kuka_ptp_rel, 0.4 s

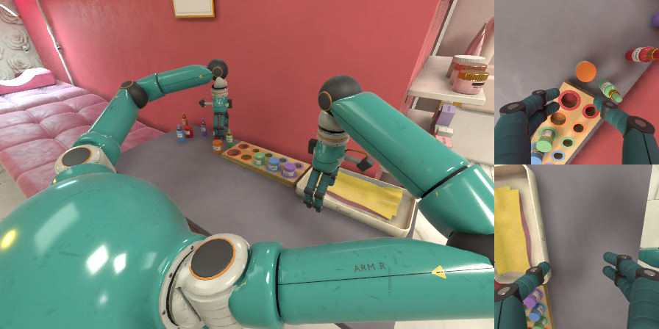R joints 130 93 -58 122 115 -106 -116, 426 -261 144, 9 -1 -100, -100 0 -9, 79, tips 0 -49 146, 12 47 146, -12 47 147. L joints 136 69 -78 84 -75 101 74, 586 214 108, 1 0 -100, 89 46 0, 50, tips 0 34 146, 12 -33 147, -12 -33 147. Torso joints 252. Base. Camera -10 -379 503, 65 52 -55, 61 -79 -2

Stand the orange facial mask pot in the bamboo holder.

R: PTP_REL {A1 0.07, A2 0.03, A3 0.06, A4 -0.03, A5 0.06, A6 -0.08, A7 -0.02}
L: PTP_REL {A1 -2.84, A2 4.53, A3 -0.96, A4 2.40, A5 -0.92, A6 -2.52, A7 -1.14}
L: GRIP(50.0)
